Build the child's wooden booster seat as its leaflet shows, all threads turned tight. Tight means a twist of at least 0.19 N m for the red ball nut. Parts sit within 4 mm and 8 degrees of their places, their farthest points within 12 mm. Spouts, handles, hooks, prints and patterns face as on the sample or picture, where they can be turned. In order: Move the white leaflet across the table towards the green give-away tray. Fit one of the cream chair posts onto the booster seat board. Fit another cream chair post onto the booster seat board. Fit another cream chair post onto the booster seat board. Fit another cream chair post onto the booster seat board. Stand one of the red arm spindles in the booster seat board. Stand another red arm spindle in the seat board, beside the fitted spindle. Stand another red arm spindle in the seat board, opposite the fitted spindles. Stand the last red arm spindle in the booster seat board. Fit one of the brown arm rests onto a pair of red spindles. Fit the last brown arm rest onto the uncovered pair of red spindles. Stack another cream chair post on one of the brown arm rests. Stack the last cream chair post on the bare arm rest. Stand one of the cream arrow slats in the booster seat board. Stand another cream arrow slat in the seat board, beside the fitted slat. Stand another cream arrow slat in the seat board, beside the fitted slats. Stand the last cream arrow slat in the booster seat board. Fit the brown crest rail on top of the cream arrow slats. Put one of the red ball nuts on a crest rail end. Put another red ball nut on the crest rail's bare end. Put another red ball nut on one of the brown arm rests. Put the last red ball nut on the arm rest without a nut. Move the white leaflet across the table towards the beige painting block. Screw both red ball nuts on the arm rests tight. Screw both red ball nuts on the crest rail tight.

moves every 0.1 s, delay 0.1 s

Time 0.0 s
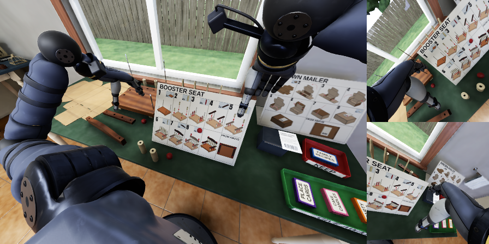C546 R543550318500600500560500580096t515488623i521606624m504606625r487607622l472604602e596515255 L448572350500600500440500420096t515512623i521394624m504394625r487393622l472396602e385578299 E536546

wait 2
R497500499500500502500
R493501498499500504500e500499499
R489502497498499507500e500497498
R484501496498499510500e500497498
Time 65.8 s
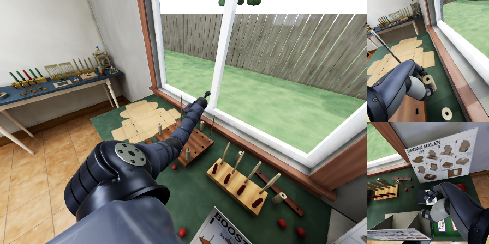C541 R625585201439565546579549536028t515525624i523568625m507568626r490541566l479539560e577559115 L519637433523593529576502435012t515474624i516438625m507455563r490458556l478459551e488611334 E552541

L500450480500516500500
L495449482500517500500
L489449485499517500500e482495510
L483450488499516500500e481490514
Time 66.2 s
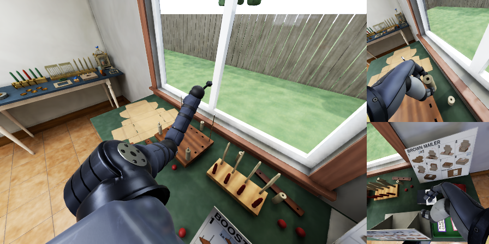C541 R625585201439565546579549536028t515525624i523568625m507568626r490541566l479539560e577559115 L518615424529593523558502418012t515474624i516438625m507455563r490458556l478458551e482614334 E552541

L478450490499516499500
L475451492499516499500
L474454495500516500500t504480494r500499500l500500499
L473459505500516500500
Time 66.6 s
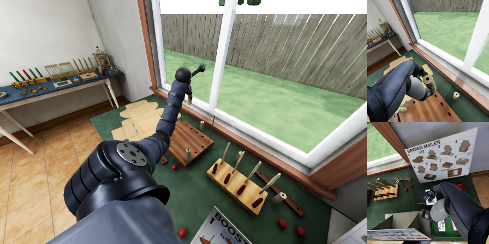C541 R625585201439565546579549536028t515525624i523568625m507568626r490541566l479539560e577559115 L509593419534593514536501407012t515474624i516438625m507455563r490458556l478458551e474608340 E552541

L474466517499517500500
L478482531499516500500
L483499539500513500500
L491511529500508499500
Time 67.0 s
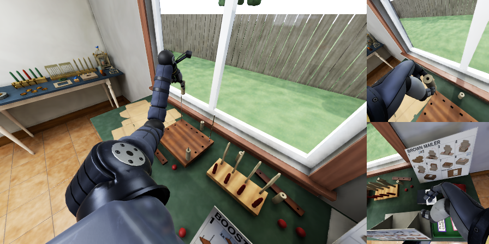C541 R625585201439565546579549536028t515525624i523568625m507568626r490541566l479539560e577559115 L498582431537593504510500400012t516474624i516438625m507455563r490457556l478458551e467594350 E552541

L497516513500504500500
L499511504501501500500
hold
hold
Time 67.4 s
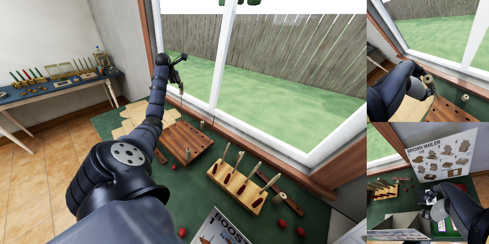C541 R625585201439565546579549536028t515525624i523568625m507568626r490541566l479539560e577559115 L497586434537593502506500400012t517474624i516438625m507455563r490457556l478458551e466594350 E552541

L500501500t501480494
hold
hold
L500500499501500501500
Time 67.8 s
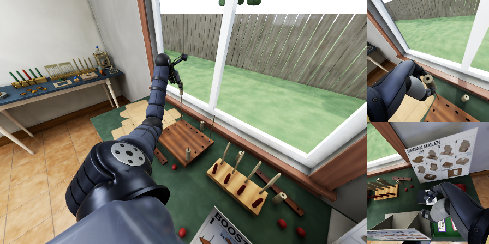C541 R625585201439565546579549536028t515525624i523568625m507568626r490541566l479539560e577559115 L497587434537593503507500400012t516474624i516438625m507455563r490457556l478458551e466594349 E552541

L500502498502500502500
L500504499
L500506500
L500507500
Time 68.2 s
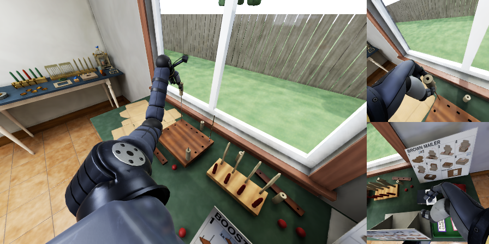C541 R625585201439565546579549536028t515525624i523568625m507568626r490541566l479539560e577559115 L497588434536593504507502400012t516474624i516438625m507455563r490457556l478458551e466596349 E552541

L500506500
L500503500
hold
hold
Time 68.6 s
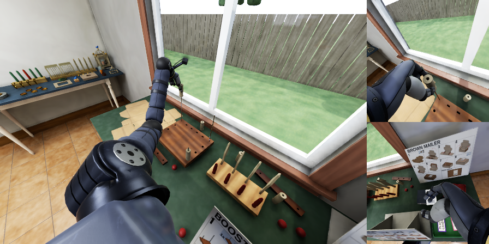C541 R625585201439565546579549536028t515525624i523568625m507568626r490541566l479539560e577559115 L497590434536593504507502400012t516474624i516438625m507455563r490457556l478458551e466597348 E552541

L500509499
L500520499
L499529500
L499534501
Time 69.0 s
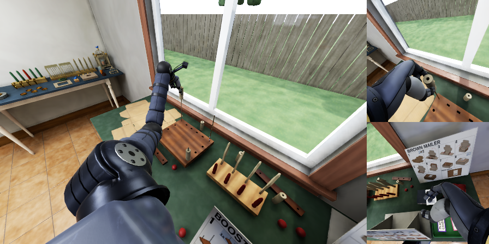C541 R625585201439565546579549536028t515525624i523568625m507568626r490541566l479539560e577559115 L497596434536593504507502400012t516474624i516438625m507455563r490457556l478458551e465600346 E552541

L500538500
L500538500
L500537500
L499537500
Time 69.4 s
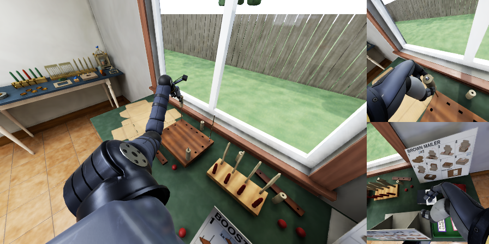C541 R625585201439565546579549536028t515525624i523568625m507568626r490541566l479539560e577559115 L497612434536593504506502400012t516474624i516438625m507455563r490457556l478458551e464607341 E552541

L500538499
L500537500
L499537500
L499537500
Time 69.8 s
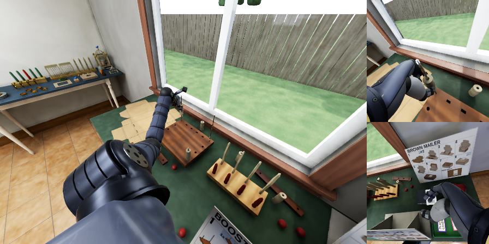C541 R625585201439565546579549536028t515525624i523568625m507568626r490541566l479539560e577559115 L497629434536593504506502400012t516474624i516438625m507455563r490457556l478458551e464613335 E552541

L500534499
L500528499
L500519500
L500512500t501485496i502514495
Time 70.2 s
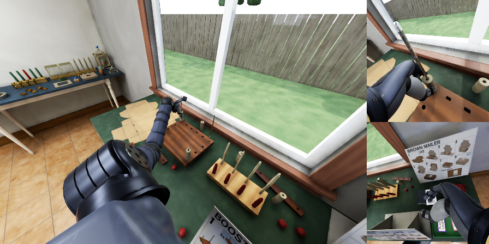C541 R625585201439565546579549536028t515525624i523568625m507568626r490541566l479539560e577559115 L497643434536593504506502400012t516473624i516438625m507455563r490457556l478458551e464617331 E552541

L500506500t500495499i500505499
Lt500501500i500499500
Lt500502500i500498500
Lt500503500i500497500
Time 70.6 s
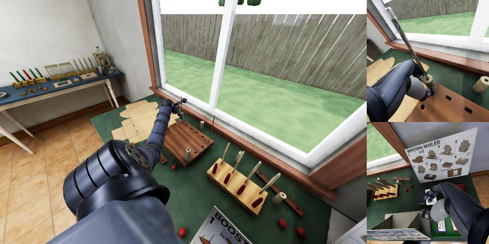C541 R625585201439565546579549536028t515525624i523568625m507568626r490541566l479539560e577559115 L497645434536593504506502400015t516475624i515436626m507455563r490457556l478458551e464618331 E552541

Lt500504500i500496500
Lt500508500i500490500m500502503r500501502l500501503
Lt500505500m500502507r500502506
Lt500502500m500502508r500501504l501502506
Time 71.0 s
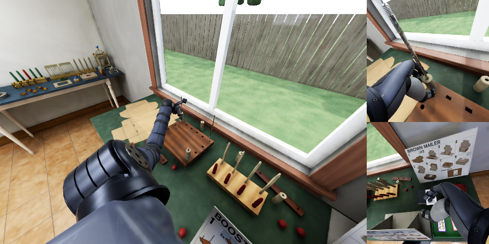C541 R625585201439565546579549536028t515525624i523568625m507568626r490541566l479539560e577559115 L497645434536593504506502400023t516481624i515429626m507456565r490458557l478459552e464618331 E552541

Lm500500506r500501503l501501503
Lt499499500m500499504r500500502
Lm499499503l500500502
Lr500500502
